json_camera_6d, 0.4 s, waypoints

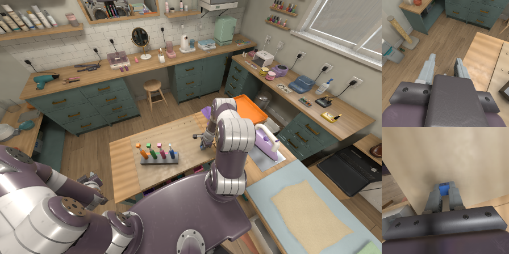R 84 148 930, -20 61 77, -23 -79 56, 19. L -509 252 619, -68 -4 74, 67 -45 59, 44. Base. Camera 866, 0 -59 -81
{"right": {"position": [0.084, 0.148, 0.930], "rotation": [-0.952, 0.063, -0.299, -0.230, -0.793, 0.564], "gripper": 0.019}, "left": {"position": [-0.509, 0.252, 0.619], "rotation": [-0.301, -0.894, -0.332, 0.672, -0.446, 0.591], "gripper": 0.044}, "base": [0.000, 0.000, 0.000]}

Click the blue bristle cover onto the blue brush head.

{"right": {"position": [0.083, 0.146, 0.925], "rotation": [-0.952, 0.063, -0.299, -0.230, -0.794, 0.563], "gripper": 0.011}, "left": {"position": [-0.510, 0.252, 0.619], "rotation": [-0.302, -0.894, -0.332, 0.672, -0.447, 0.591], "gripper": 0.044}, "base": [0.000, 0.000, 0.000]}
